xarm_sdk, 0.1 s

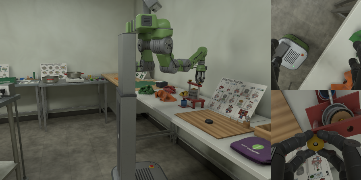R 548 112 236, -1 0 -100, 18 98 0, 5, tips 19 -11 145, 18 9 145, -18 10 145, -18 -9 145. L 5 619 200, 0 0 -100, 81 59 0, 126, tips 18 74 147, 18 -74 147, -18 -74 147, -18 74 147. Base. Camera -349 -1427 530, 20 96 -22, 98 -21 1
right.set_servo_cartesian([547.9, 111.5, 236.0, -179.9, -0.4, 169.4])
right.set_gripper_position(31)
right.move_thumb(18.8, -11.1, 145.4)
right.move_index(18.4, 9.5, 145.2)
right.move_middle(-18.4, 9.8, 145.1)
right.move_ring(-18.4, -9.3, 145.3)
left.set_servo_cartesian([5.4, 618.7, 200.5, -179.9, -0.1, 126.3])
left.set_gripper_position(850)
left.move_thumb(18.4, 74.0, 146.6)
left.move_index(18.4, -74.1, 146.5)
left.move_middle(-18.4, -74.1, 146.5)
left.move_ring(-18.4, 74.1, 146.5)
base.move(0.0, 0.0, 0.0)

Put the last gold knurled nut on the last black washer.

right.set_servo_cartesian([547.5, 111.1, 237.2, -179.8, -0.4, 141.4])
right.set_gripper_position(0)
right.move_thumb(18.3, -2.5, 142.4)
right.move_index(19.4, -2.3, 139.3)
right.move_middle(-17.4, -4.0, 139.0)
right.move_ring(-17.4, 4.1, 139.5)
left.set_servo_cartesian([5.1, 618.5, 200.4, -180.0, 0.0, 126.3])
